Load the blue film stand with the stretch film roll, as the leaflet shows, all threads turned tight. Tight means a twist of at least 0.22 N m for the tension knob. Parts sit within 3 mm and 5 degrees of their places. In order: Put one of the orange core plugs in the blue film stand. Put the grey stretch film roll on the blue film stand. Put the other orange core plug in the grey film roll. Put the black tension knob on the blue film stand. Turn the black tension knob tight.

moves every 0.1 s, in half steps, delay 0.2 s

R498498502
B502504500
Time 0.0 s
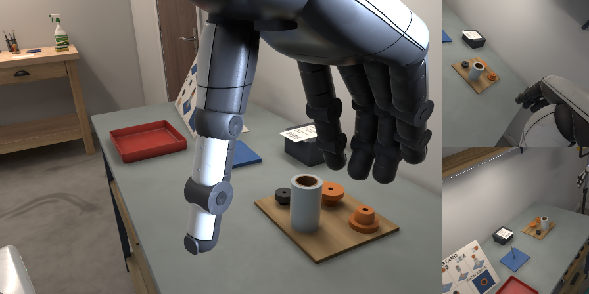C524 R511536312500600500578500562136t521485675i530648677m506649678r482650673l460647646e400483339

B506513500
R499498504 B512526500
R499498506 B518539500
B523548500
B525552500
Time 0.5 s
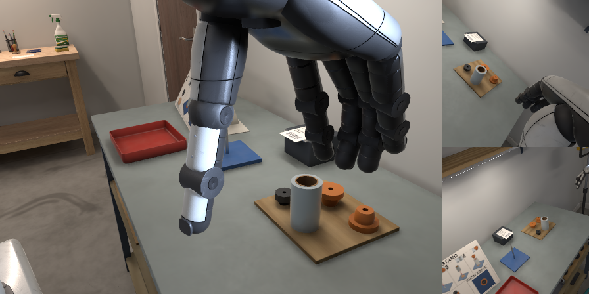C524 R508536323500600500578500562136t521484675i530648677m506649678r482650673l460647646e397483350

B526553500
B525551500
B521545500
B517536500
B512525500
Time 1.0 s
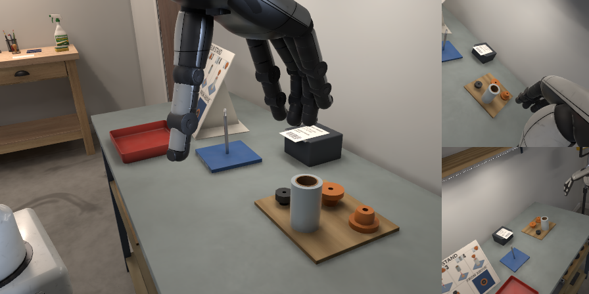C524 R502536353500600499578500562136t521484675i530648677m506649678r482650673l460647646e391483380

B506512500
hold
hold
hold
hold
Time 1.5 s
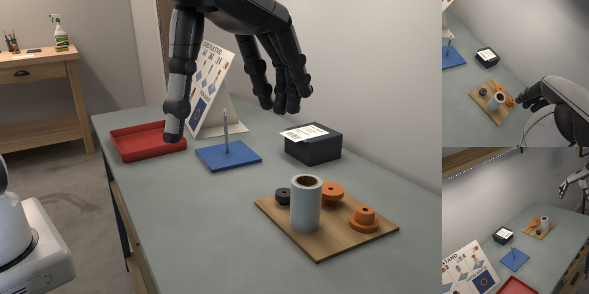C524 R500536360500600499578500562136t521484675i530648677m506649678r482650673l460647646e390483387

hold
hold
Ri501500500m501500500r500478502l501493503
Ri503500500m502500500r500439488l503462509
Rm503500500r503412448l509419487
Ri503501500r504433425l509417448
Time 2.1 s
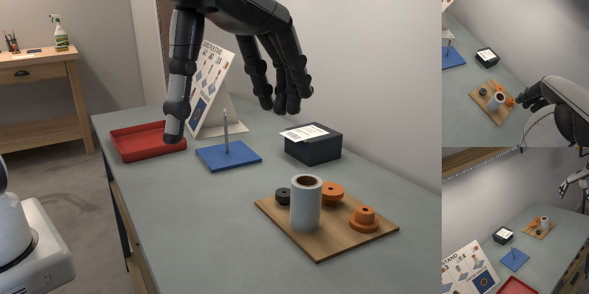C524 R500536360500600500578500562136t521485675i530648677m506649678r482637674l461642648e390483387

Rr503471442l506451435
Rl502489457
Rr500500495l501502482
R500500502t500501501i500498501m500498500r500501493l501502493
R513510508500502500500t500507502i500493501m500493500r500501494l500501495
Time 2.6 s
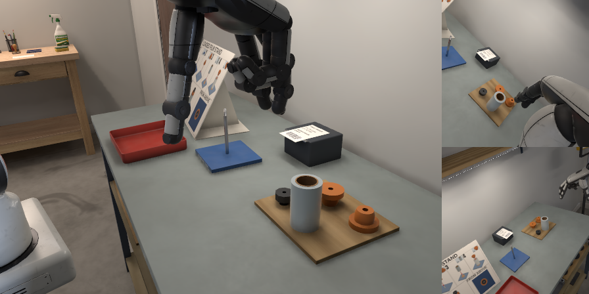C524 R500536360500600500578500562136t521484675i534648677m509649678r486556600l470554591e390483387

R531524518t500511502i500488501m500488500
R553540532500504500500t500511501i500489500m500488500
R570552539500508500500t500511500i500490500m500488500
R578558544500508498500t500509499i500490499m500488500
R580558544500508498500t500510500i500489500m500488500
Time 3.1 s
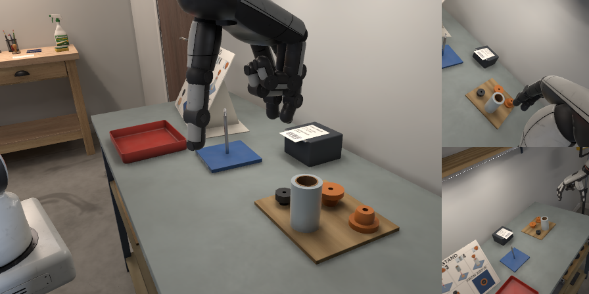C524 R511544366499600500581501559115t522498677i534633678m509635678r486557594l469555585e395485386

R580558544499508496500t500511500i500489500m500488500
R578560544499508496500t500512500i500488500m500488500
R576560544501508496500t500510500i500489500m500488500
R578560542501508496500t500510500i500488500m500488500
R578562542499508496500t500510500i500488500m500488500
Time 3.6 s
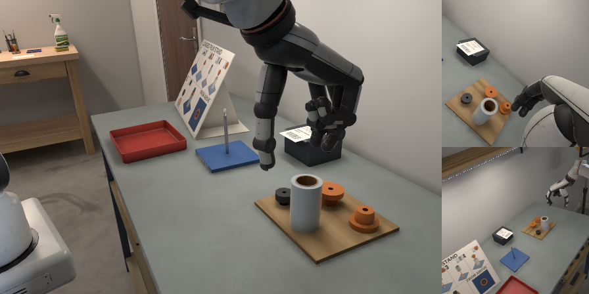C524 R530558376498600500584502554083t522513677i534617678m509617678r486557594l469555585e410489384

R576562544499508494500t500510500i500495500m500495500
R574564541501508494500t500510500i500494500m500495500
R574564539501508496500t500500499i500498500m500498500
R572568539501508496500t500508499i499492499m500492499r500500497l501500498
R568568540501508494500t500502500i500499500m500499500r500500499l501500500
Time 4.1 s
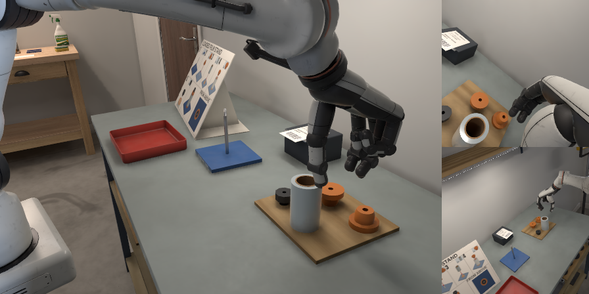C524 R551576387498600500588502548055t522528677i534604678m509604678r486557594l469555585e428499385

R554562530499506494500t500506499i500497499m500498499l501500500
R535552520499506496500t500500501i501502500m500503500r500500501l500500501
R517528509r500500501
hold
R498498500
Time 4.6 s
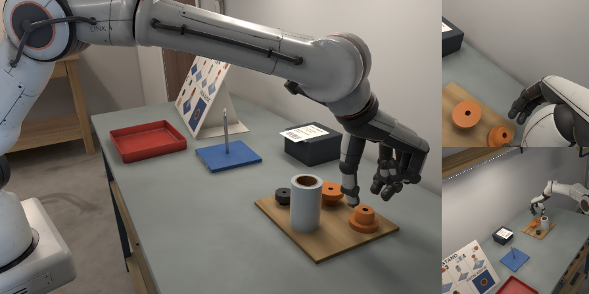C524 R566592395499600500590501543048t522531676i534600677m509601677r486557593l470555584e439508387

hold
R498498500
hold
hold
R496492499
hold
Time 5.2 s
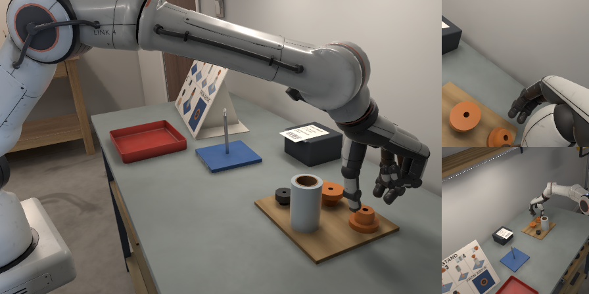C524 R567593395500600500591500542050t522531677i534601678m509602677r486557594l470555584e438507387

hold
hold
R490504496t500506499i500497500m500497500
R483512493i500496500m500496500
R485526495
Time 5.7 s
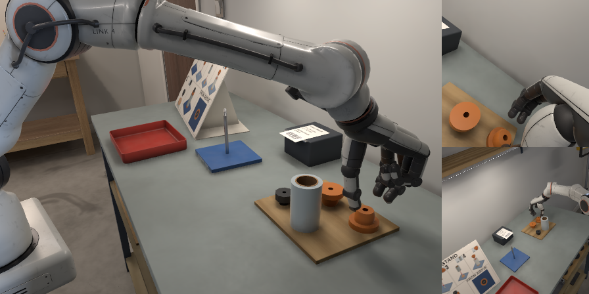C524 R566593395500600500591500542049t522532677i534601678m509602677r486557594l470555584e438507387

R492536499t500505500i500494500m500494500
R498530502t500509500i500490500m500490500
R498510500t500501500i499500500m500499500
R498500500500500500500t501511498i499496499m500496499r500501497l501500498
Rt502519494i498492497m500493497r500500496l501501496
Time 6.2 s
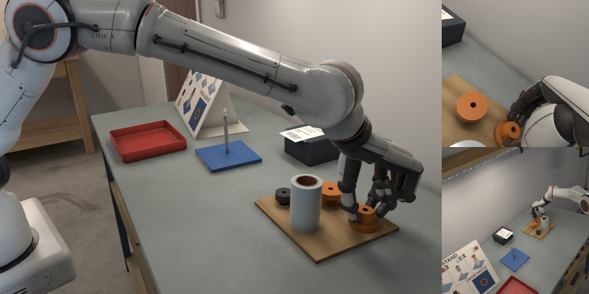C524 R564599394500600500591500542031t522540677i534592678m509593678r486557594l470555584e438507387

Rt502525493i499487497m500488496r500500496
Rr500500496l501501496
Rt502523493i498486497m500489496r500500496l501501497
Rt502524492m499488496r500501496l501501497
Rr500501496l500501497
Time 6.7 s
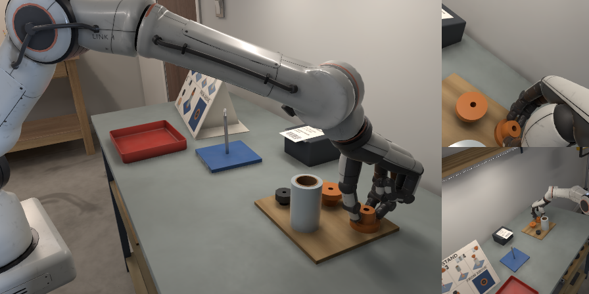C524 R564600394500600500591500542027t522544676i534592678m509592677r486557588l470557579e438507387

hold
R496498501t503525492i498486496r500501496l500501497
R496500501r499501496l500501497
Rt503526491m500488495l500501497
Rr499502498
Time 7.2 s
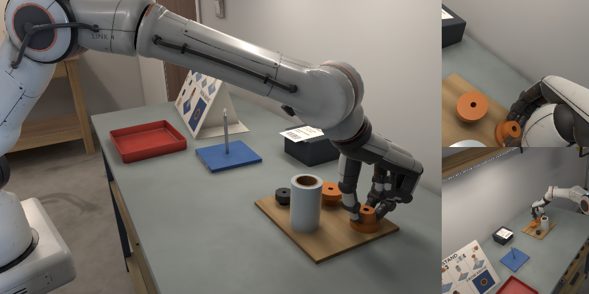C524 R564600394500600500591500542027t521544676i534592678m508592677r486558582l470559574e438507387

hold
hold
R498476500r500502499
R495450503500498500500
R484424520500494500500
R470416542500488500500
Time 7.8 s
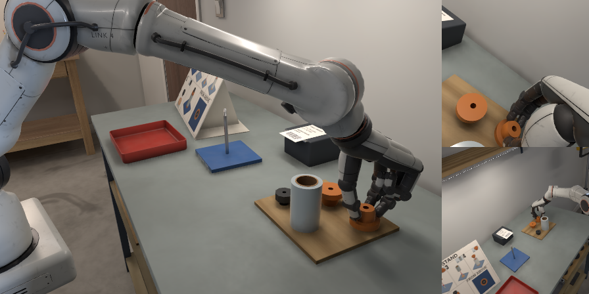C524 R564595394500600500590500543027t521544676i534592678m508592677r486561580l469559573e437506387

R457424562500482500500
R447440574500480500500
R443454581500480502500
R441458583500478502500
R441466585502478502500
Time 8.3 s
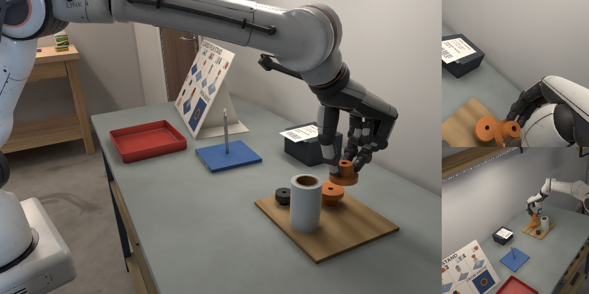C524 R552577413501600499582500557027t521544676i534592678m508592677r486561580l469559573e427497392

R438468589502478502500
R438472589502480502500
R438472587502480502500
R438474587502478502500
R438476587502478500500
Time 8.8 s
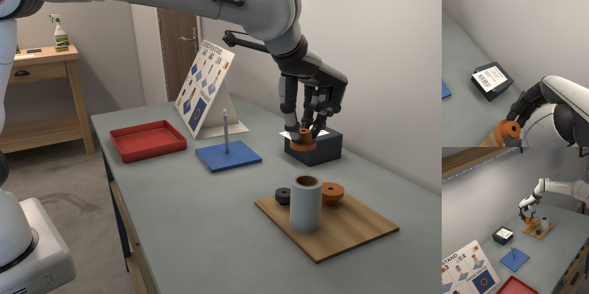C524 R537570434500600499571500571027t521544676i534592678m508592677r486561580l469559573e416491398

R438478591502480500500t504525492i498485495
R438478589502480502500
R438478587502478502500
R438478587502478502500
R438478587502480500500
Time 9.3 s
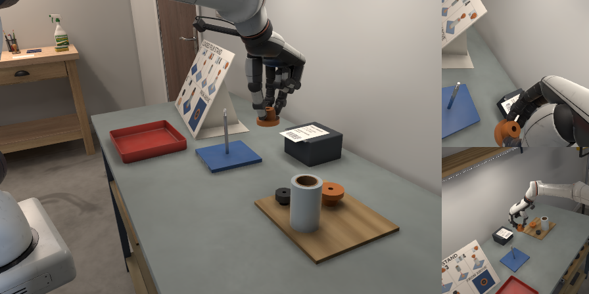C524 R521564458500600499555500583027t522544676i534591678m508591677r486561580l469559573e408488402

R441482583502480500500
R449488570502484502500
R465494551502488502500
R481496525
hold
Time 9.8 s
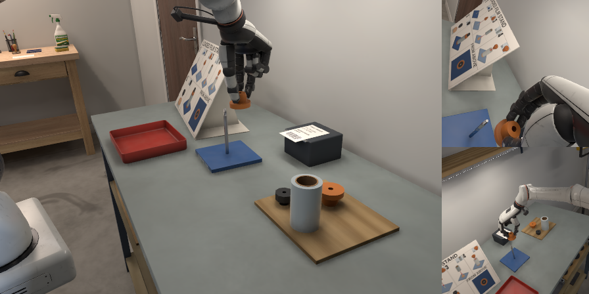C524 R507561478500600499541501591027t522544676i534591678m508591677r486561580l469559573e404487406

hold
hold
hold
hold
hold
R501500496
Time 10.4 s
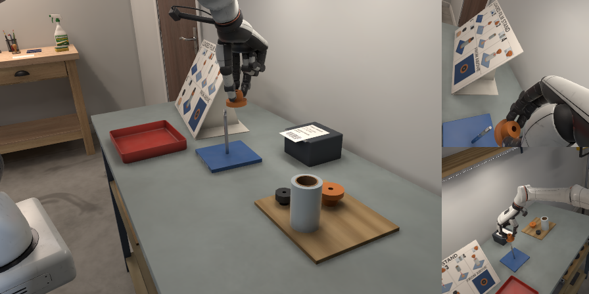C524 R506561479500600500541500591027t522544676i534591678m508591677r486561580l469559573e404487406

hold
hold
hold
R489498502
R481500507
R469502513498500502500
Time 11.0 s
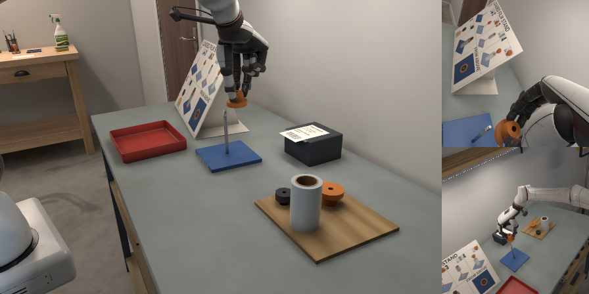C524 R505561479500600500541500591027t522544676i534591678m508591677r486561580l469559573e404487406

R465504516
R469506513500498502500
R479508506
R489508502500500502500
R496508499
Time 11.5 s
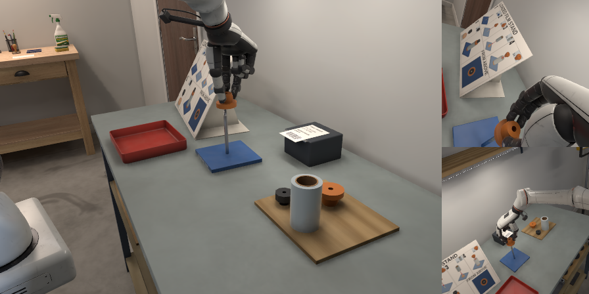C524 R499563482498600499540501592027t522544676i534591678m508591677r486561580l469559573e400486405

R500508498
R500508498502500500500
hold
R498500498
hold
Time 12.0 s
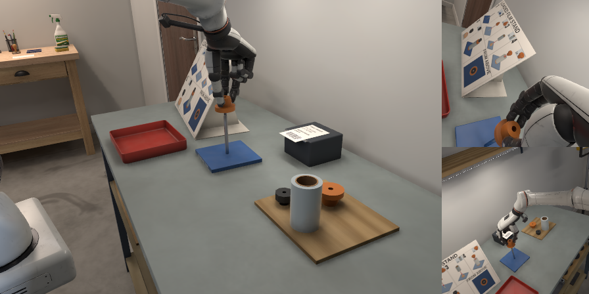C524 R499566482497600499540502592027t522544676i534591678m508591677r486561580l469559573e400486406

hold
R498508500
R498516500
R498522498
R498522498
R498526498
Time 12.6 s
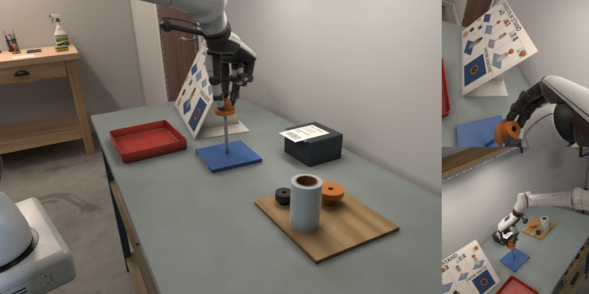C524 R498569482497600499540502592027t522544676i534591678m508591677r486561580l469559573e401486406

R498534500
R498548498
R498560498
R498568498
R498568500t504526492i497484495m500489496
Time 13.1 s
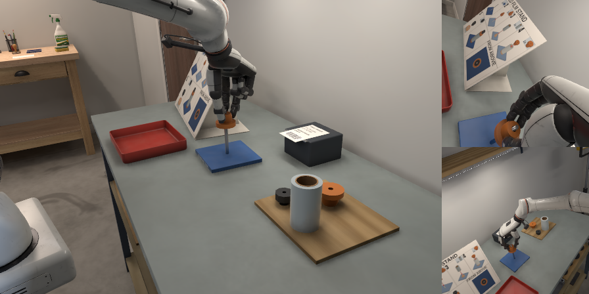C524 R498581482497600499540502592027t522544676i534591678m508591677r486561580l469559573e403487407

R498564498
R498554498
R498538498
R498528498t503520494i498488496m500492497
R498512498t501507498i499496499m500497499
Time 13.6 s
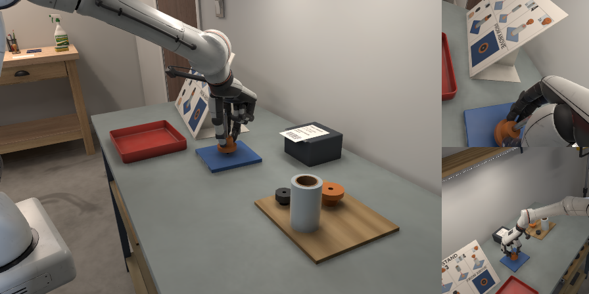C524 R498597482497600499540502592027t522544676i534591678m509591677r486561580l469559573e408489409

R498504498t500499500i500501500m500501500
Rt500499500i500501500m500501500
Rt500498500i500502500m500502500
Rt500498500i500502500m500502500
Rt500496500i500504500m500504500
Rt500499500i500501500m500501500
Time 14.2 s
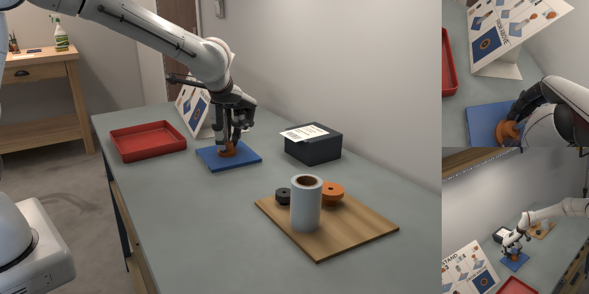C524 R498599482497600499540501592033t522540676i534594678m509594677r486561580l469559573e409489409

R503486496500502500500t500493500i500505500m500506500r500498503l501498503
R508466489t500489500i500510500m500511500r500496505l501497504
R526454470500510500500t500483500i500516500m500516500r500497509l501497508
R548454447500520498500t500485500i500514500m500514500r500500506l500499505
R565462430500526498500r500500504l500499503
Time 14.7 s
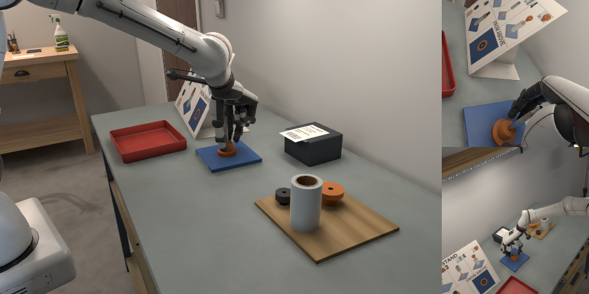C524 R503592478498600500545501589062t522526676i534609678m509609677r486558587l470556579e407489408

R570470427498526500500m500503500r500500503l500500502
R570476423498528500500r500500503l501499503
R569480421498528500500r500500503
R563480418498526498500r500500503l501500503
R555480414498526498500r500499502
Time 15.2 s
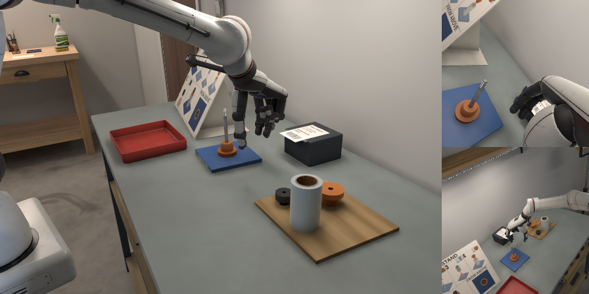C524 R520586460497600500565502576075t521519676i534614678m509614677r486558591l470555583e410489404

R546480409498528498500
R539480405498528498500
R532478400498528498500
R522480398498526498500
R514482397496526497500
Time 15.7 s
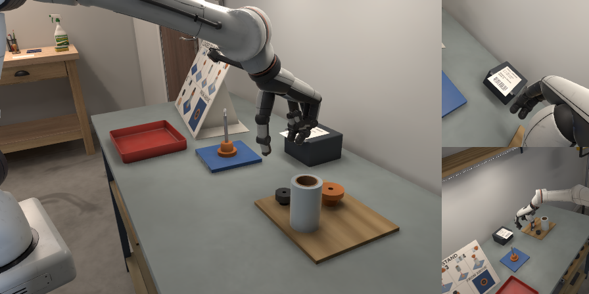C524 R532581435498600501582501557075t521519676i534614678m509614677r486557593l470555585e411489399

R508480396496528497500
R506480397498528500500
R504484397498526500500
R502490407498522500500
R500498431498518500500
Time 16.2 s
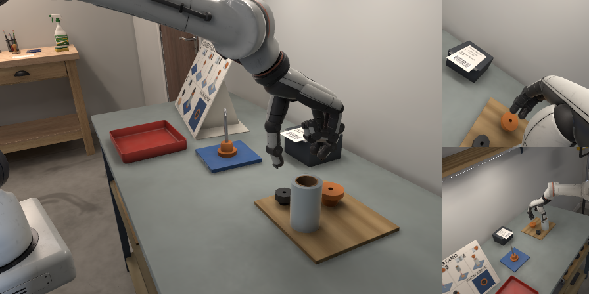C524 R536576407499600501594500535075t521519676i534614678m509614677r486557593l470555585e407488393

R499502459496512499500
R498502486
hold
hold
R498498502500500500500
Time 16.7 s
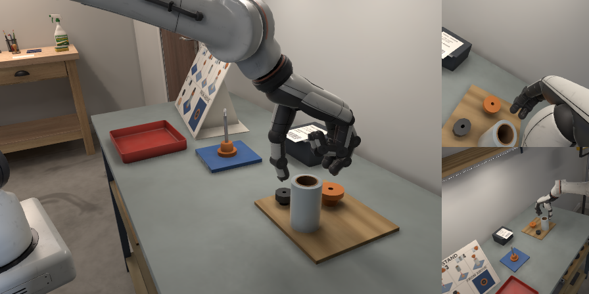C524 R536576397500600500597500526075t521519676i534614678m509614677r486557593l470555585e406487392

hold
R498500500t500504500i500497500m500498500
R498510500i500498500m500499500
R496524501t500513500i499494500m500495500r500500497l500501497
R496542501t500500501i500499500m500500501r500500501l500501500
R498552500t500507500i499495500m500496500r500500499l500500499
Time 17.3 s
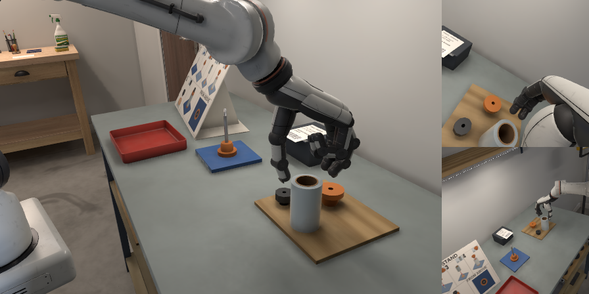C524 R536579397500600500597500526067t522524676i534611678m509613677r486557593l470555584e407487392

R498540500t500499500i500498500m500498500r500500502l500499502
R498516500t500504500i500495500m500492500
Rt500503500i500495500m500496500
Rm500496500
Rt500499500i500495500m500496500
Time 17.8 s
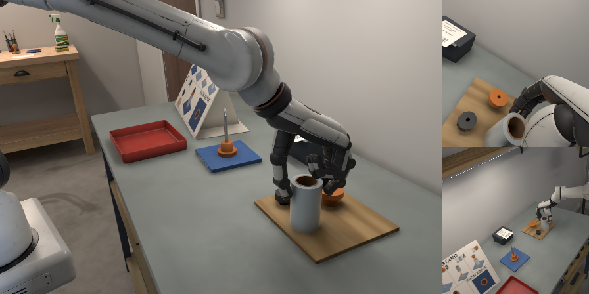C524 R536587397500600500597500526056t522528677i533605678m509605678r486557594l469555585e409488391

Ri500501500
Rt500507499i500497500m500498500r500500499l501501499
Rt501520496i499493498m500495498r500500496l501501497
Rt502530493i499487497m500490496l501501496
Ri499487497m500489496r500500496l501501496
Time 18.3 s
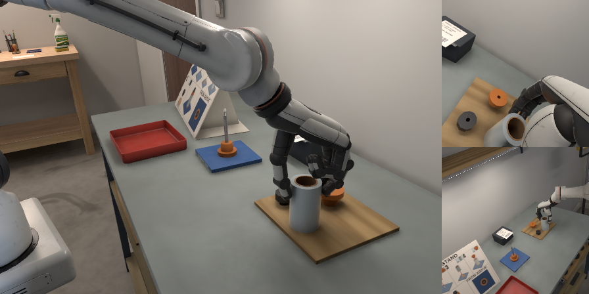C524 R536587397500600500597500526052t521531676i533604678m509603678r486557591l470556583e409488391

R498498502t502525495i499486498m500488497r500500496l501501496
Rr500500496
Rt503523495i498487498m500489497r500501496l500501497
R498498502t503522495i498488497m500490497r500501496l500501497
Rt502519496i498490498m500492498r500501496l500501497
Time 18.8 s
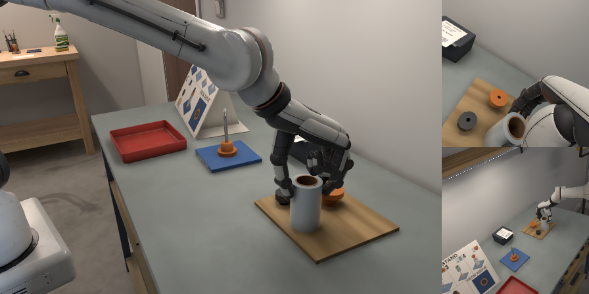C524 R536587397500600500597500526051t521531676i534603678m509603677r486557586l470557578e409488391

Rt502516497i499491498m500493498r499501496l500501497
R498482502500498500500r499501497l500501497
R495458507500496500500t502515497r499501497
R487436526500492500500r500502498
R477424553500484500500
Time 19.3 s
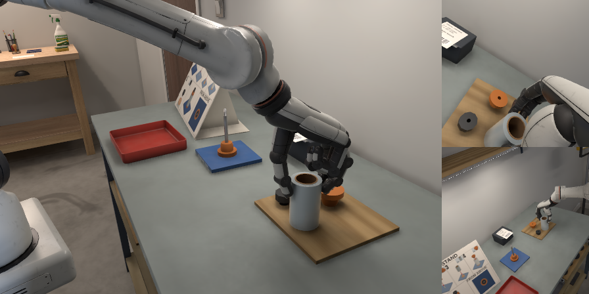C524 R535583398500600500596500527051t521531676i534603678m509603677r486559581l469559573e408488392

R467426573500480500500t502516497r500502499l500500499
R463432585500478500500
R460444589500478502500
R460448592502478502500
R458452592502478500500
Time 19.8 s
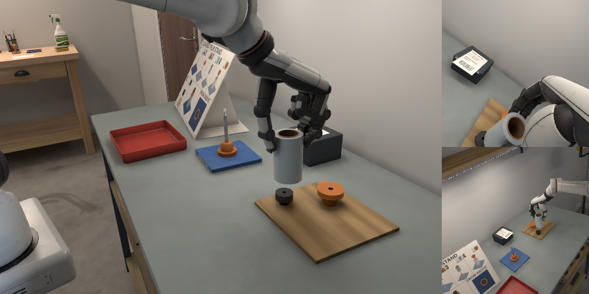C524 R527565417500600499590500544051t522530676i534603678m509603677r486561579l469559572e398485395

R457454594502478500500
R457458594502478502500
R457460596502478502500
R457462598502478500500
R457464598502478500500
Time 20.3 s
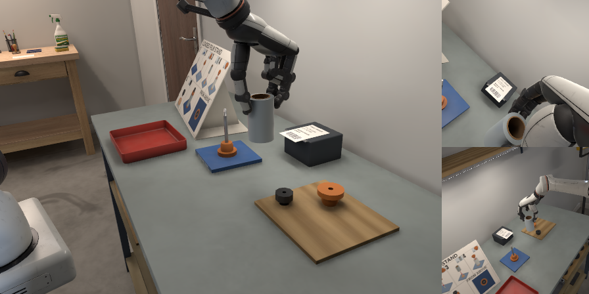C524 R515553445500600499578501562051t522530676i534603678m509603677r486561579l469559572e392484398

R457466598504478503500
R456468600504478503500
R457474598502478500500
R455480598502478500500
R461496583502482500500
